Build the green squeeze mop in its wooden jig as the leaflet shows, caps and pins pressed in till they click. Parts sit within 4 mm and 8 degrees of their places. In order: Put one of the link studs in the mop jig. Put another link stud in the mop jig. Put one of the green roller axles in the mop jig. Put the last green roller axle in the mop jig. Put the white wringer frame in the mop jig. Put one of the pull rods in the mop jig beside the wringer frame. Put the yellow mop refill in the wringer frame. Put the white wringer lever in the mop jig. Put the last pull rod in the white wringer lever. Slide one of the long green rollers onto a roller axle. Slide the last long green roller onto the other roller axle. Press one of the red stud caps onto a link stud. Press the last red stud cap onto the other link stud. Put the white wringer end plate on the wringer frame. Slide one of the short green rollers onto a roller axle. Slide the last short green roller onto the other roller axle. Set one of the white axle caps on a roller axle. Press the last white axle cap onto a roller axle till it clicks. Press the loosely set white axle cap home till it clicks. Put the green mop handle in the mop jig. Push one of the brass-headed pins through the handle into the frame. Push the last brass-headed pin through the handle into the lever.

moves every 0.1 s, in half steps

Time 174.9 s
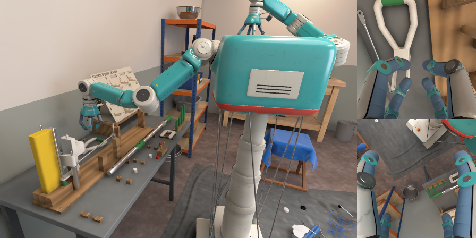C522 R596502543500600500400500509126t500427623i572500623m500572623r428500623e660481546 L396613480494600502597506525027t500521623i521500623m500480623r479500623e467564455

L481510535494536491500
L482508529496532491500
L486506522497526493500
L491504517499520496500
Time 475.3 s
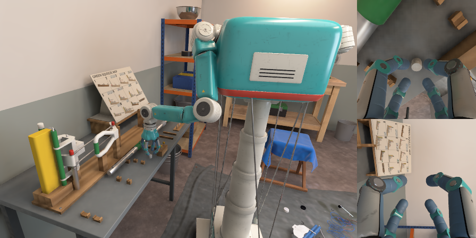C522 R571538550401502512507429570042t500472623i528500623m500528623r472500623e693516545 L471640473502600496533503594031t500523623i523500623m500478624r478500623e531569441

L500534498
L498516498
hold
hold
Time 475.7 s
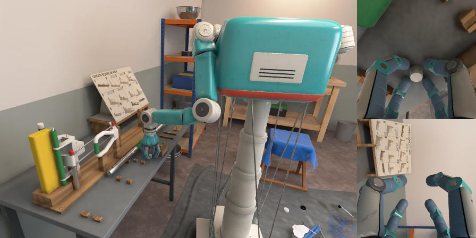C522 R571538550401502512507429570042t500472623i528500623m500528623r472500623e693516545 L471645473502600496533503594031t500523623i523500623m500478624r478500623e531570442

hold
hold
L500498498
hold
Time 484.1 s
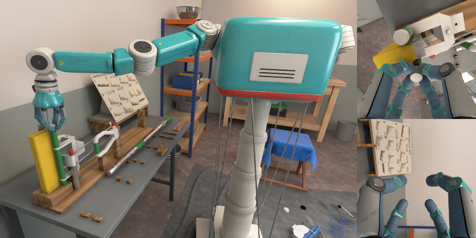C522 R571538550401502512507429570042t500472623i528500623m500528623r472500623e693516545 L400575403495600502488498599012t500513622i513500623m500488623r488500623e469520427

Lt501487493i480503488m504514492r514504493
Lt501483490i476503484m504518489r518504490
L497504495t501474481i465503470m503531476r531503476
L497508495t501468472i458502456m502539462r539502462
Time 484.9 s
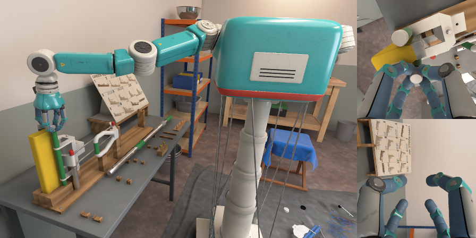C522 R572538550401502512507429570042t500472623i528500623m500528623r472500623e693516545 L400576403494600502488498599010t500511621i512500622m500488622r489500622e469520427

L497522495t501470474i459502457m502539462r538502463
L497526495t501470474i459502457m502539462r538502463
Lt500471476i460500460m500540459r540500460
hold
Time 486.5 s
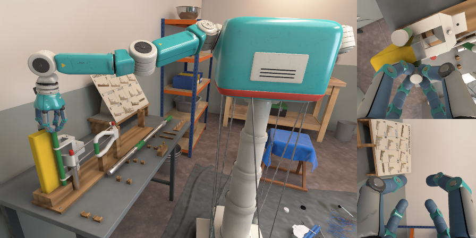C522 R572538550401502512507429570042t500472623i528500623m500528623r472500623e693516545 L400577403494600501489498599010t500512621i512500622m500489621r489500621e469521427

L497500495
L497498495
hold
hold
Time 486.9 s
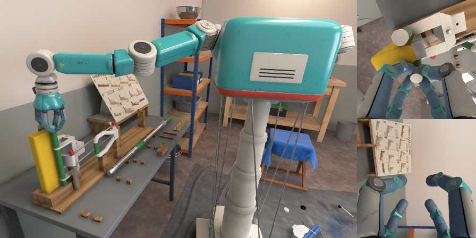C522 R571538550401502512507429570042t500472623i528500623m500528623r472500623e693516545 L400576402495600502488498599010t500512621i512500622m500489622r489500622e469520427

L496500497
hold
hold
Lt500476483i466500472m500533472r533500472
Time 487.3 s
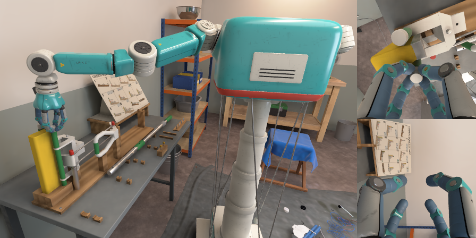C522 R571538550401502512507429570042t500472623i528500623m500528623r472500623e693516545 L400576403495600502488498599010t500512621i512500622m500489622r489500622e469521427

Lt500491495i486500493m500513493r513500493
Lt500501500i501500500m500499500r499500500
Lt500502500i502500500m500498500r498500500
Lt500503500i502500500m500497500r497500500
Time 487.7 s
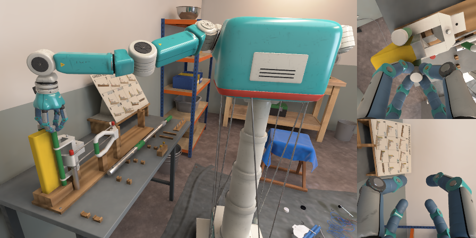C522 R571538550401502512507429570042t500472623i528500623m500528623r472500623e693516545 L400576403495600502488498599015t500514622i515500623m500487622r487500622e469521427

Lt500503499i502500499m500497499r497500499
Li502500499r497500500
Lt500500499m500498500r498500500
Lt500501501i503500500m500497501r497500501
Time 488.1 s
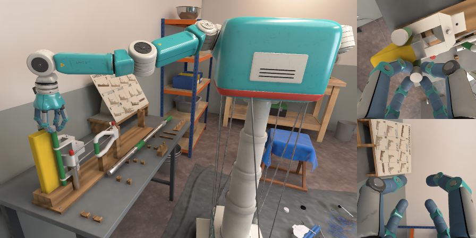C522 R571538550401502512507429570042t500472623i528500623m500528623r472500623e693516545 L400577403495600502488498599020t500517621i517500622m500484621r484500622e469521427

Lt500502501i503500501m500497501r497500501
Lm500497501r497500501
Lt500502501i502500501r497500501
Lm500498501
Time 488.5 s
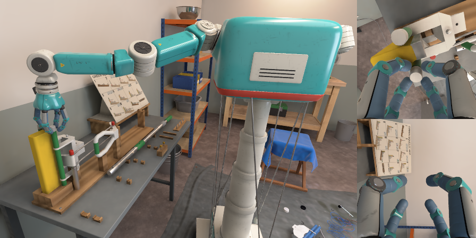C522 R571538550401502512507429570042t500472623i528500623m500528623r472500623e693516545 L400577403495600502488498599024t500519622i519500623m500481622r481500623e469521427

L495496495t500503500i502500500m500497500r497500500
L495480495t500502500i502500500m500497500r498500500
L494466497500502500500m500498500
L486464499495510503500
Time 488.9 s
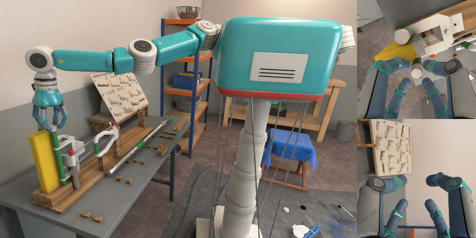C522 R571538550401502512507429570042t500472623i528500623m500528623r472500623e693516545 L400573403495600502489498599029t500521623i521500623m500479623r479500623e469519426

L477470504493520505500
L468484506491526506500
L464494508488528508500
L464496508486530508500
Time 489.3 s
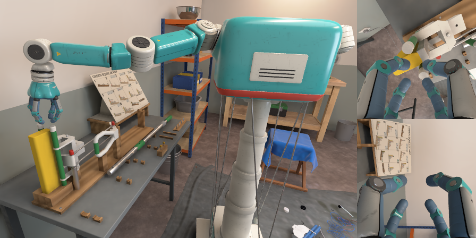C522 R571538550401502512507429570042t500472623i528500623m500528623r472500623e693516545 L394569404490599496507505600029t500521623i521500623m500478623r479500623e467517428

L468498506489528506500
L473498505489524504500
L475498504491520504500
L479498504493516505500
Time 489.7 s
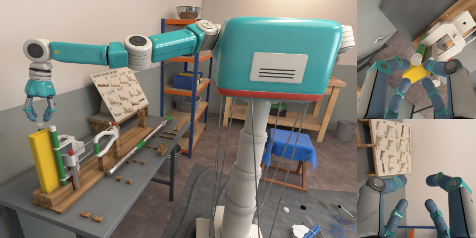C522 R571538550401502512507429570042t500472623i528500623m500528623r472500623e693516545 L388568406485598491525513596029t500521623i521500623m500478623r479500623e465516430

L484498501495512503500
L490500498
L492500497
hold
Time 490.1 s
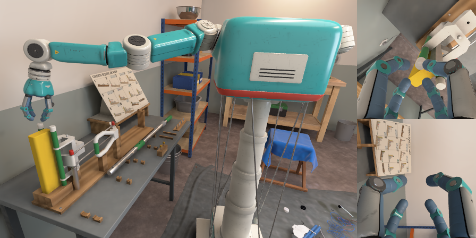C522 R571538550401502512507429570042t500472623i528500623m500528623r472500623e693516545 L387568407483598489530515594029t500521623i521500623m500478623r479500623e464516431

hold
L496502497t500497500i496500500m500503500r504500500
L496506497t500496500i495500500m500504500r505500500
L496506497498500500500t500496500m500504500
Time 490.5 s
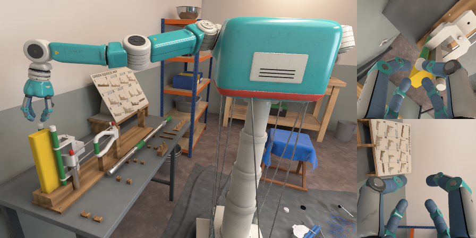C522 R571538550401502512507429570042t500472623i528500623m500528623r472500623e693516545 L386569407483598489530515594026t500519623i519500623m500480623r481500623e464516432

L497506495t500496500i495500500m500504500r505500500
L497508495t500496500i495500500m500504500r505500500
L497508495t500496500i495500500m500504500r505500500
Lt500496500i495500500m500505500r505500500
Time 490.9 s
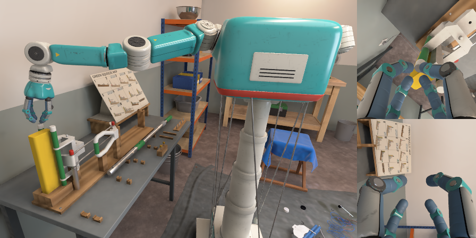C522 R571538550401502512507429570042t500472623i528500623m500528623r472500623e693516545 L387570407483598488530516594017t500514623i514500623m500484623r486500623e464517432

Lt500496500i495500500m500505500r505500500
Lt500496500i495500500m500505500r505500500
Lt500496500i494500500m500505500r506500500
Lt500496501i494500500m500505500r506500500
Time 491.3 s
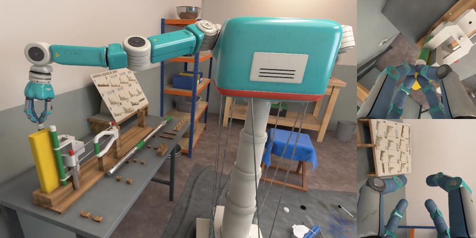C522 R571538550401502512507429570042t500472623i528500623m500528623r472500623e693516545 L387571407483598488530516594007t500510623i509500624m500490623r491500624e464517432

Lt500496500i494500499m500505500r506500499
L496504497t500495500i495500499m500506500r505500499
L496510497t500497499i495500498m500503499r505500498
L497512495t500494497i491500496m500508496r509500496
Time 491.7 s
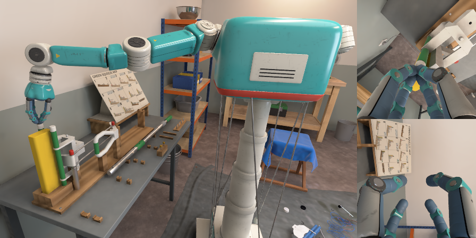C522 R571538550401502512507429570042t500472623i528500623m500528623r472500623e693516545 L386572407483598488530516594003t500508625i507500625m500492625r493500625e464517432

L497510495i490500495m500508495r510500495
L497512495t500486492i480500487m500519488r520500488
L495516493t500479486i470500477m500529478r529500477
L495520493t500476483i466500471m500532473r533500472
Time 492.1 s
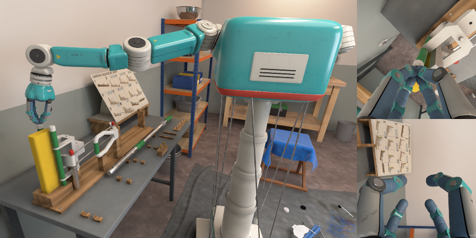C522 R572538550401502512507429570042t500472623i528500623m500528623r472500623e693516545 L387572407483598488530516594000t500506623i505500624m500493624r495500624e464518433

L497524493i467500472m500531474
L497526493
L498530491t500478484
L498536491
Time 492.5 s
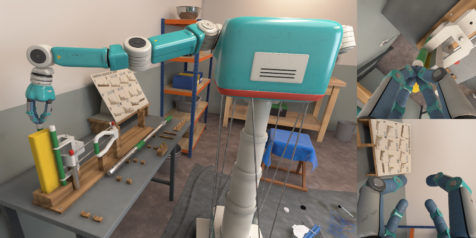C522 R572538550401502512507429570042t500472623i528500623m500528623r472500623e693516545 L387572407482598488530517594000t500506623i505500624m500494623r496500623e464518433

L498538491
L498540491
hold
hold
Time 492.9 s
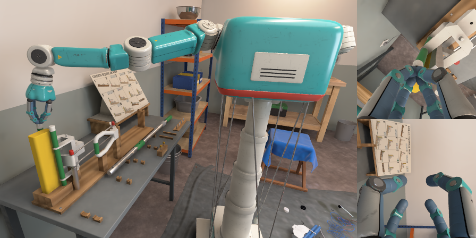C522 R572538550401502512507429570042t500472623i528500623m500528623r472500623e693516545 L387572407482598488530517594000t500506623i505500624m500494623r496500623e464518433

L498542489
L496544489
hold
hold
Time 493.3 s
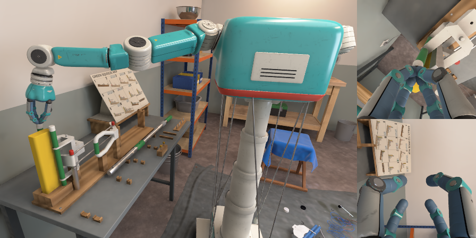C522 R573538550401502512507429570042t500472623i528500623m500528623r472500623e693516545 L386572407482598488531517594000t500506623i505500624m500494623r496500623e463518433

L498546489
L498548489
L498550487
L496552487
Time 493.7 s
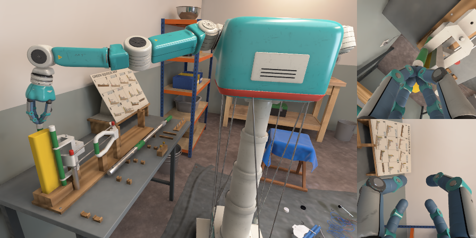C522 R573538550401502512507429570042t500472623i528500623m500528623r472500623e693516545 L386572407481598488531517594000t500506623i505500624m500494623r496500623e463518433

hold
L498554489
hold
hold
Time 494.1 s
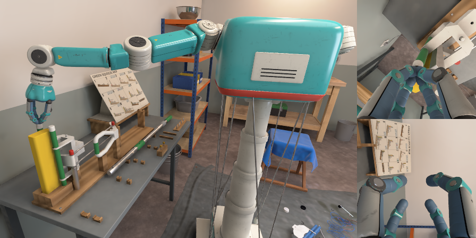C522 R573538550401502512507429570042t500472623i528500623m500528623r472500623e693516545 L386572407481597488531517594000t500506623i505500624m500494623r496500623e463518434

hold
L498538489
L498524491
L495510493
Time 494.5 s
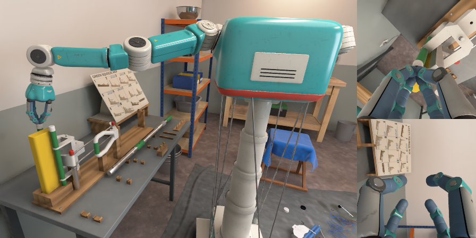C522 R572538550401502512507429570042t500472623i528500623m500528623r472500623e693516545 L386572407482598488530517594000t500506623i505500624m500494623r496500623e464518433

L497494495
L497482495502494500500
L497474495504490503500
L499478496505482505500
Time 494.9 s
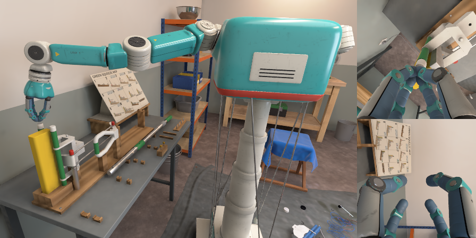C522 R571538550401502512507429570042t500472623i528500623m500528623r472500623e693515545 L386569407483598489526515595000t500506623i505500624m500494623r496500624e465517431

L499484496507476505500
L497488495509470508500
L497488495509466508500
L499486496509466508500
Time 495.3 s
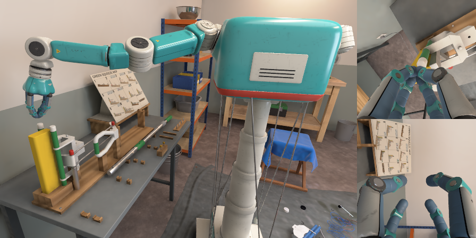C522 R571538550401502512507429570042t500472623i528500623m500528623r472500623e693515545 L387566407479597490504511599000t500506623i505500624m500494623r496500624e467517428

L499486496511468508500t500483489i474500481m500524483r525500481e511520496
L499490496509472506500t500490494i484500490m500514491r516500490e508522501
L498494498507478505500t500497498i494500497m500505497r506500497
L498494498506482503500m500505497
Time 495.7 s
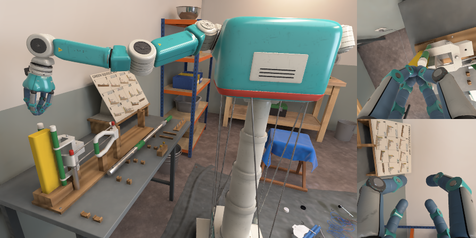C522 R571538550401502512507429570042t500472623i528500623m500528623r472500623e693516545 L387564407476597491482505598001t500507624i506500624m500493624r495500624e469520428

L499494496506486503500t500496497
Li493500496
hold
Lm500506496r506500496
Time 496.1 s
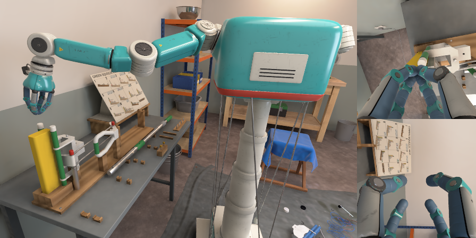C522 R571538550401502512507429570042t500472623i528500623m500528623r472500623e693516545 L387563407475596492476502597003t500508623i506500624m500492624r494500624e469521427

hold
Lt500496498i497500498m500505497r503500498
Lt500506502i506500502m500496502r494500502
Lt500525506i535500507m500474507r464500507
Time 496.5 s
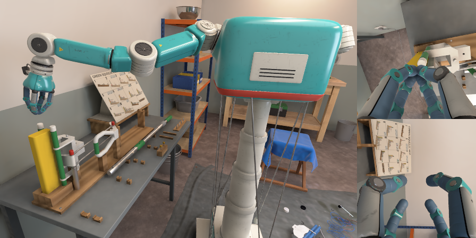C522 R571538550401502512507429570042t500472623i528500623m500528623r472500623e693516545 L387563407475596492476502597005t500509624i507500625m500491624r493500624e469521427

Lt500548504i573500496m500449504r426500496
Lt500553500i576500487m500446500r424500488
Li557500481m500455493r440500478
Lt500523494i532500482m500474493
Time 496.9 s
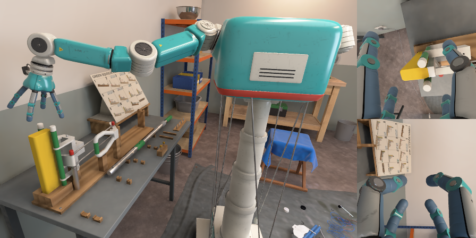C522 R571538550401502512507429570042t500472623i528500623m500528623r472500623e693516545 L387563407475596492476502597110t500562627i580500621m500439628r419500620e469521427

Lt500513495
Li509500493m500495498r492500493
Lt500498499m500503499
Lt500487500m500512500
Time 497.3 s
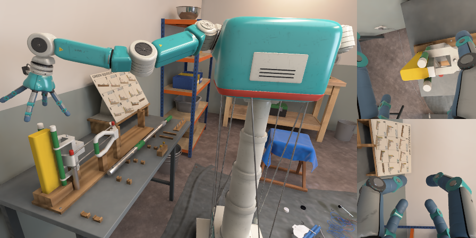C522 R571538550401502512507429570042t500472623i528500623m500528623r472500623e693516545 L387563407475596492476502597126t500574623i595500609m500428623r408500612e469521427

Lt500487500i501500499
Lt500489500m500511500
Lt500492500m500510500
Lt500494500m500510499
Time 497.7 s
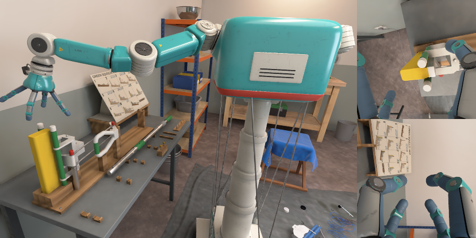C522 R571538550401502512507429570042t500472623i528500623m500528623r472500623e693516545 L387563407475596492476502597103t500558623i596500609m500442624r407500612e469521427

Lt500495500m500510500
Lt500495500m500511500
Lt500494500m500512500
Lt500492500m500511500
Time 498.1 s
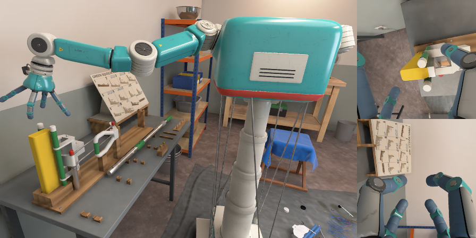C522 R571538550401502512507429570042t500472623i528500623m500528623r472500623e693516545 L387563407475596492476502597084t500552623i596500609m500454623r407500611e469521427

Lt500492500m500512500
Lt500492500m500512500
Lt500493500m500512500
Lt500489500m500513500
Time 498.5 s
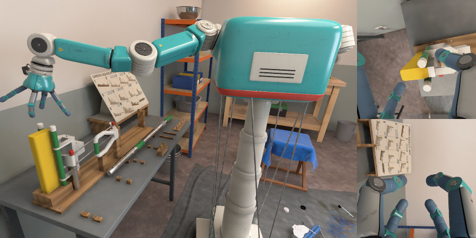C522 R571538550401502512507429570042t500472623i528500623m500528623r472500623e693516545 L387563407475596492476502597061t500542623i596500609m500468624r407500611e469521427

Lt500488500m500508500
Lt500488500m500506500
Lt500487500m500504500
Lt500496498m500508497r497500497
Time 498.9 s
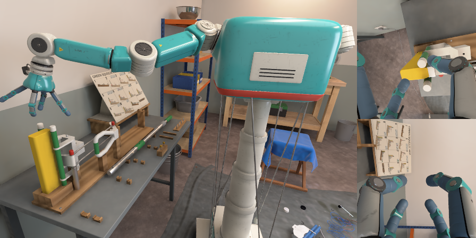C522 R571538550401502512507429570042t500472623i528500623m500528623r472500623e693516545 L387563407475596492476502597038t500528623i596500609m500476624r407500611e469521427

Lt500485493i497500503m500524488r499500499
Lt500497499i499500500m500504499r497500497
Lt500487496i498500502m500515493r498500498
Lt500505504i501500499m500488506r496500496
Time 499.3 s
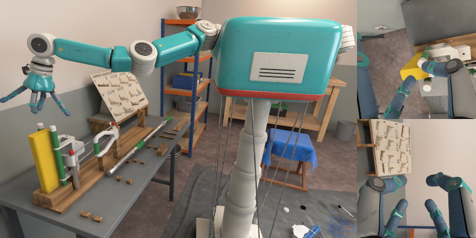C522 R571538550401502512507429570042t500472623i528500623m500528623r472500623e693516545 L387563407475596492476502597016t500518620i594500611m500489619r408500612e469521427

Lt500503503i503500497m500489504r498500498
Li503500497r496500496
hold
Li502500498
